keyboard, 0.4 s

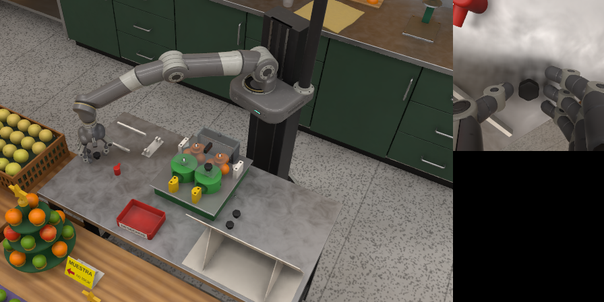R -522 1540 1456, 0 100 0, -95 0 -30, 45, tips 0 -35 176, 30 32 178, 0 33 179, -30 32 178. Base. Camera 1572, 3 72 70, 100 -4 0

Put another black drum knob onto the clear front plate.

> f1 x6 thumb 0 4 -1 index 0 -2 0 middle 0 -4 0 ring 0 -2 0
